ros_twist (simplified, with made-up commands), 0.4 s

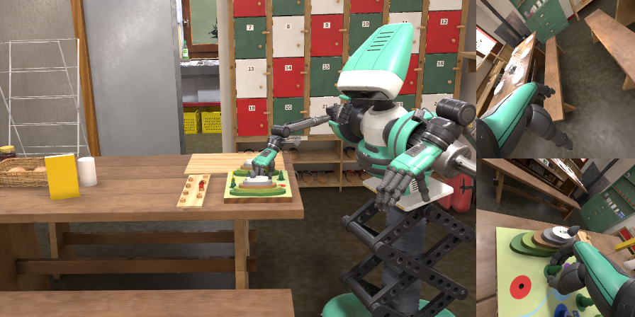R 405 -326 40, 6 0 -100, 86 50 5, 22, tips 15 30 124, 24 67 125, 6 66 126, -10 43 56, -22 42 51. L 374 544 285, -1 0 -100, -100 0 1, 96, tips 15 12 123, 21 -106 124, 4 -106 125, -13 -107 122, -28 -104 102. Base. Camera 987 1407 693, -25 -92 -29, -96 27 -3

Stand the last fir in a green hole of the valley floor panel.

right_twist: {linear: {x: -0.002, y: -0.001, z: 0.025}, angular: {x: 0.00, y: 0.00, z: 0.00}}
right_gripper: {position: 0.025}
right_thumb: {thumb_x: 0.000, thumb_y: -0.003, thumb_z: -0.001}
right_index: {index_x: 0.000, index_y: -0.007, index_z: 0.000}
right_middle: {middle_x: 0.000, middle_y: 0.000, middle_z: 0.000}
right_ring: {ring_x: 0.000, ring_y: 0.000, ring_z: 0.000}
right_little: {little_x: 0.000, little_y: 0.000, little_z: 0.000}
left_twist: {linear: {x: 0.000, y: 0.000, z: 0.000}, angular: {x: 0.00, y: 0.00, z: 0.00}}
left_gripper: {position: 0.096}
left_thumb: {thumb_x: 0.000, thumb_y: 0.000, thumb_z: 0.000}
left_index: {index_x: 0.000, index_y: 0.000, index_z: 0.000}
left_middle: {middle_x: 0.000, middle_y: 0.000, middle_z: 0.000}
left_ring: {ring_x: 0.000, ring_y: 0.000, ring_z: 0.000}
left_little: {little_x: 0.000, little_y: 0.000, little_z: 0.000}
cmd_vel: {linear: {x: 0.000, y: 0.000}, angular: {z: 0.000}}
